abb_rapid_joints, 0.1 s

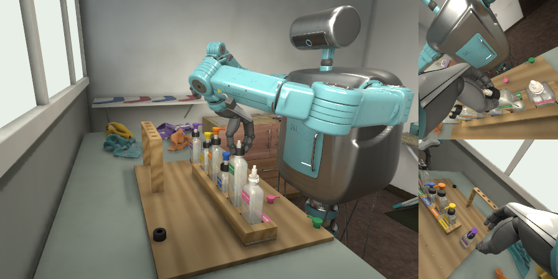R joints 127 90 -86 120 107 -79 20, 391 -342 312, -6 19 -98, 95 32 0, 44, tips 15 17 124, 24 77 125, 6 76 126. L joints 101 24 -82 77 128 -108 -97, 438 113 218, 0 0 -100, 94 35 0, 26, tips 15 -26 124, 24 -66 125, 6 -66 125. Torso joints 298. Base. Camera 749 745 447, -32 -90 -28, -94 33 2
T_ROB_R: MoveAbsJ [126.6,89.5,-86.4,119.8,107.1,-79.2,20.0], vmax, fine, tool0;
T_ROB_R: g_MoveTo 44.1;
T_ROB_R: Set_thumb [15.0,17.3,124.5];
T_ROB_R: Set_index [23.6,76.8,125.5];
T_ROB_R: Set_middle [5.9,76.1,125.7];
T_ROB_L: MoveAbsJ [100.6,24.0,-81.7,76.8,127.9,-107.7,-97.3], vmax, fine, tool0;
T_ROB_L: g_MoveTo 25.6;
T_ROB_L: Set_thumb [15.2,-25.5,124.1];
T_ROB_L: Set_index [24.2,-66.4,124.8];
T_ROB_L: Set_middle [6.3,-65.8,125.0];
Set_torso [297.7];
Set_base [0.0,0.0,0.0];

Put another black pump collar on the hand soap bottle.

T_ROB_R: g_MoveTo 44.0;
T_ROB_R: Set_thumb [14.6,17.6,124.2];
T_ROB_R: Set_middle [5.9,75.7,125.7];
T_ROB_L: MoveAbsJ [100.4,24.6,-81.7,77.3,127.9,-107.2,-96.6], vmax, fine, tool0;
T_ROB_L: g_MoveTo 10.5;
T_ROB_L: Set_thumb [15.2,-32.0,122.6];
T_ROB_L: Set_index [23.7,-63.4,124.3];
T_ROB_L: Set_middle [6.3,-62.8,124.0];
